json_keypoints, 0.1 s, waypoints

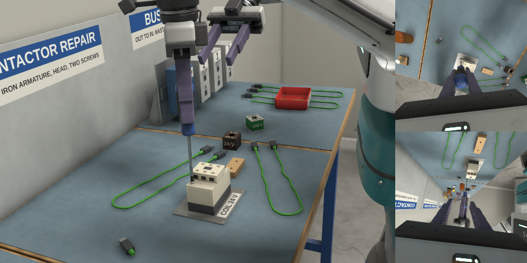R 431 -145 260, 17 89 -43, -98 19 0, 55. L 441 62 210, 0 1 -100, 29 -96 0, 29. Base. Camera 218 734 478, 27 -88 -40, -96 -26 -7
{"right": {"points": [410.5, -251.9, 310.7, 467.9, -152.4, 259.6, 394.5, -138.1, 259.7]}, "left": {"points": [440.2, 61.4, 330.2, 447.6, 38.6, 210.1, 433.6, 85.4, 210.3]}, "base": [0.0, 0.0, 0.000]}

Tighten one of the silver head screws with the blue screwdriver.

{"right": {"points": [411.5, -251.0, 310.9, 468.5, -151.5, 259.5, 395.0, -137.5, 259.6]}, "left": {"points": [440.3, 63.7, 329.1, 436.4, 54.5, 209.2, 444.8, 72.7, 209.1]}, "base": [-0.1, -0.1, 0.000]}
